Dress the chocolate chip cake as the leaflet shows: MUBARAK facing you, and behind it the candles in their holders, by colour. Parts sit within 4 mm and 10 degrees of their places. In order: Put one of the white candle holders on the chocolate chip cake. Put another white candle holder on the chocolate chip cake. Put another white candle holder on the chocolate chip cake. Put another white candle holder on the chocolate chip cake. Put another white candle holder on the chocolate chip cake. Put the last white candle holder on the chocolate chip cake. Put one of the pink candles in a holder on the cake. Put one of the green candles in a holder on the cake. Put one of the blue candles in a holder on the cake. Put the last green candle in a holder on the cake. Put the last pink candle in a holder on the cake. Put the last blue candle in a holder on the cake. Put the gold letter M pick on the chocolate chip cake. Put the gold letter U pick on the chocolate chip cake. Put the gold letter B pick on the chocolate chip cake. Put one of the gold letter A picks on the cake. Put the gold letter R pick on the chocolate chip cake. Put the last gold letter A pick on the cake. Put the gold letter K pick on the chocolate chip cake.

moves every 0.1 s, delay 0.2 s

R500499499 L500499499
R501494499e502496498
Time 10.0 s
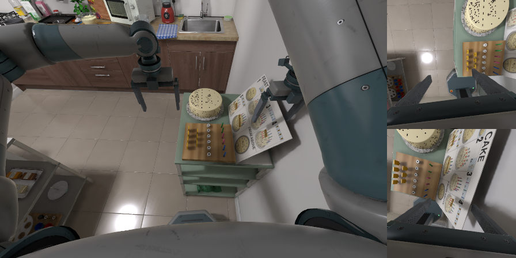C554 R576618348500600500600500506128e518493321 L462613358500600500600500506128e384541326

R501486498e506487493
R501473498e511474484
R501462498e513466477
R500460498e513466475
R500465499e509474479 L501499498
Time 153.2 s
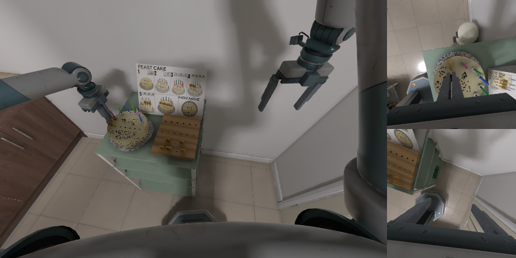C554 R577601348500600499600500506128e527476309 L388647370500600500516500599005e350561296

L502502499
L502504499
L502505499
L501505499
L501506499
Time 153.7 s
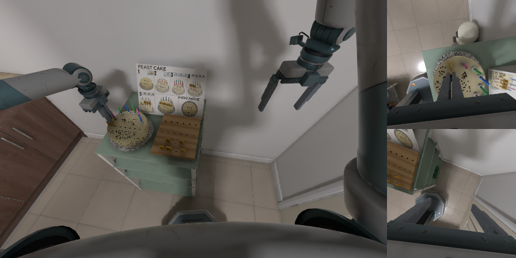C554 R577601348500600499600500506128e527476309 L388648370500600500516500599005e350561296

L501506499
L501506499
L501506499
L501505499
L501505499
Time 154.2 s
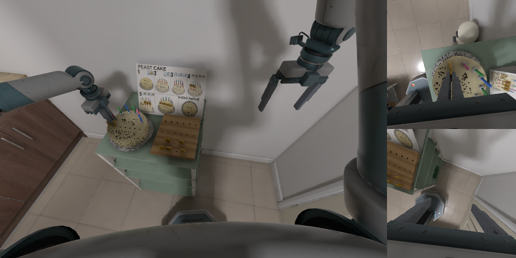C554 R577601348500600499600500506128e527476309 L388651370500600500516500599005e351563296

L501505499
L501506499
L502506499
L502506499
L501505499
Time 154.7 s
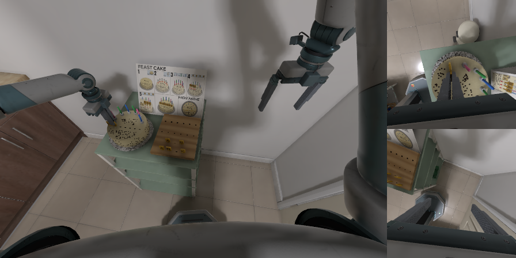C554 R577601348500600499600500506128e527476309 L388654371500600500516500599005e351564297

L501504498
hold
hold
L501500499500500500521
hold
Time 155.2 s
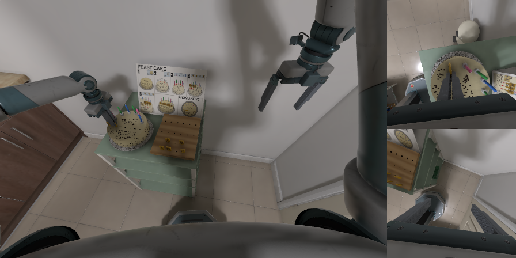C554 R577601348500600500600500506128e527476309 L388656371500600500516500599005e351565297

L501500499
hold
L501497498
L501489498
L502480498
L509474498
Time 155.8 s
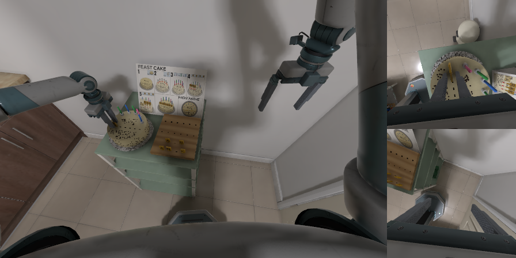C554 R577601348500600499600500506128e527476309 L388656370500600500516500599026e351565297

L518475496
L535480492e508491512
L549485489
L561491486
L565496484
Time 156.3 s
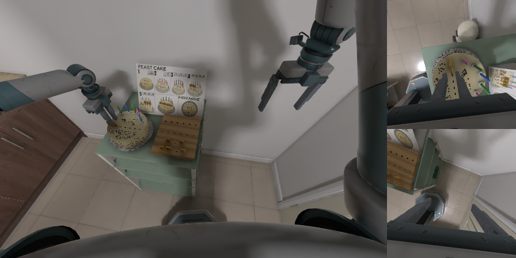C554 R577601348500600499600500506128e527476309 L393648370500600500516500599026e351562297

L567499484
L566502484e526504528
L566503485
L566505485
L567506485
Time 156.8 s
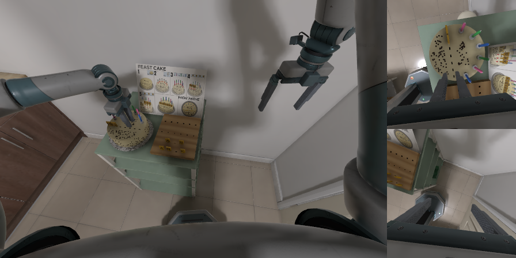C554 R576601348500600499600500506128e526476309 L419647364500600500516500599026e358562306

L567507484
L567509484e543511531
L566510484e544512529
L565512485e547513528
L565514485e549516526
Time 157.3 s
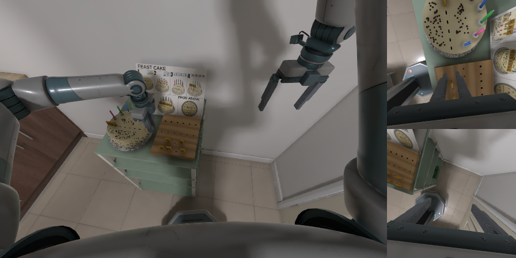C554 R576600348500600499600500506128e526476309 L446649358500600500516500599026e373566318

L561516485e549517523
L556518487e546518519
L542518490
L529517492
L515512495
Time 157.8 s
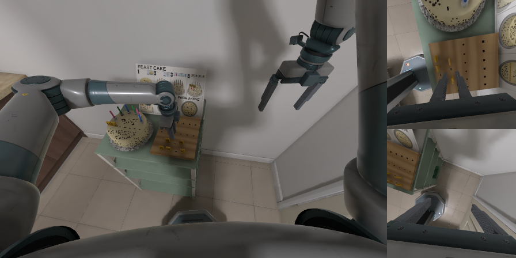C554 R576601347500600499600500506128e526476309 L472656352499600500516500599026e392572329

hold
hold
hold
hold
hold
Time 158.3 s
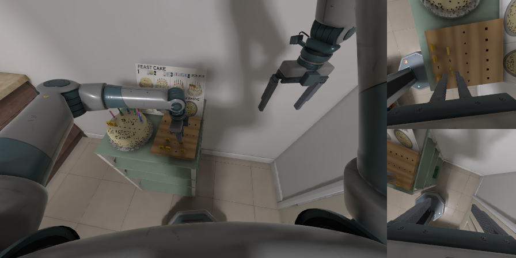C554 R576601347500600499600500506128e526476309 L480661351500600500516500599026e399576331

hold
L499499499
hold
L499500499
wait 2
L500509499
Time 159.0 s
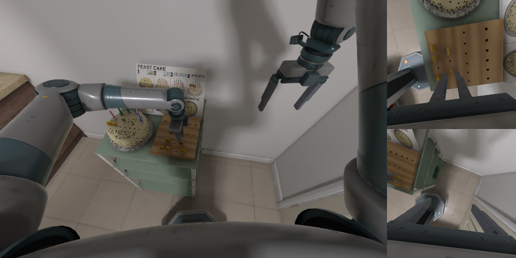C554 R576601347500600499600500506128e526476309 L479661351500600500516500599026e399576331

L500517499
L500524498
L500521499
L500515499
hold
